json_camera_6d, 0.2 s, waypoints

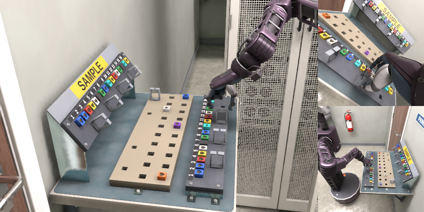R 181 1 1071, 4 88 48, -98 -6 19, 27, tips 13 12 104, 13 67 105, 5 36 59, -9 34 52, -18 33 47. Base. Camera 597, -5 -88 -47
{"arm": {"position": [0.181, 0.001, 1.071], "rotation": [-0.196, 0.476, -0.857, -0.980, -0.057, 0.192], "gripper": 0.027, "thumb": [0.013, 0.012, 0.104], "index": [0.013, 0.067, 0.105], "middle": [0.005, 0.036, 0.059], "ring": [-0.009, 0.034, 0.052], "little": [-0.018, 0.033, 0.047]}, "base": [0.000, 0.000, 0.000]}

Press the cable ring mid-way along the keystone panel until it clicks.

{"arm": {"position": [0.163, -0.003, 1.073], "rotation": [-0.195, 0.477, -0.857, -0.980, -0.056, 0.192], "gripper": 0.028, "thumb": [0.013, 0.011, 0.104], "index": [0.013, 0.067, 0.105], "middle": [0.005, 0.036, 0.061], "ring": [-0.009, 0.034, 0.054], "little": [-0.018, 0.032, 0.049]}, "base": [0.000, 0.000, 0.000]}
